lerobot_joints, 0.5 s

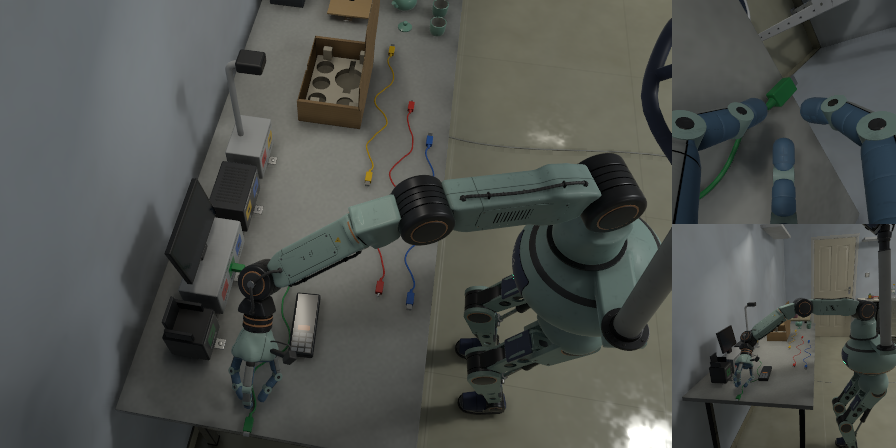R joints -16 71 45 -124 -55 135, 646 378 53, 4 74 -67, 88 29 38, 30, tips 0 -23 146, 20 11 147, -20 11 146. Torso joints 287. Base. Camera 446 743 1338, 4 -53 -85, -100 -9 1
{"j1.pos": -16.1, "j2.pos": 70.9, "j3.pos": 44.9, "j4.pos": -124.0, "j5.pos": -54.6, "j6.pos": 135.2, "grip.pos": 21, "thumb_x.pos": 0.0, "thumb_y.pos": -22.7, "thumb_z.pos": 146.3, "index_x.pos": 19.6, "index_y.pos": 11.2, "index_z.pos": 146.7, "middle_x.pos": -20.1, "middle_y.pos": 11.3, "middle_z.pos": 146.4, "t1.pos": 287.0, "forward.pos": 0.0, "left.pos": 0.0, "turn_left.pos": 0.0}

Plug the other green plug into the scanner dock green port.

{"j1.pos": -18.4, "j2.pos": 77.6, "j3.pos": 34.5, "j4.pos": -126.1, "j5.pos": -54.9, "j6.pos": 141.0, "grip.pos": 21, "thumb_x.pos": 0.0, "thumb_y.pos": -22.7, "thumb_z.pos": 146.3, "index_x.pos": 19.9, "index_y.pos": 11.3, "index_z.pos": 146.8, "middle_x.pos": -20.1, "middle_y.pos": 11.2, "middle_z.pos": 146.4, "t1.pos": 287.0, "forward.pos": 0.2, "left.pos": 0.0, "turn_left.pos": 0.0}
